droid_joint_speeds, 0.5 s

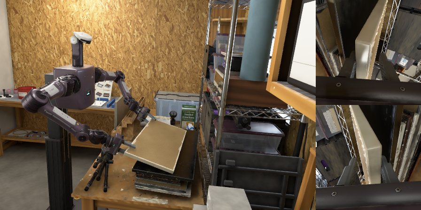R joints 76 91 -121 118 20 -9 -8, 513 -327 228, 87 28 -40, -42 3 -90, 40. L joints 70 70 -111 117 17 -22 -8, 551 172 229, 82 -41 -40, 43 -3 90, 40. Torso joints 838. Base. Camera 810 -1599 861, -12 96 -27, 99 14 6

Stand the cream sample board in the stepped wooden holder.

[0.46, -0.02, 0.65, -0.04, -1.47, 0.07, 0.71, 1.00, 0.65, -0.10, 0.35, -0.09, -1.42, 0.16, 0.97, 1.00, 0.000, 0.000, 0.000, 0.000]
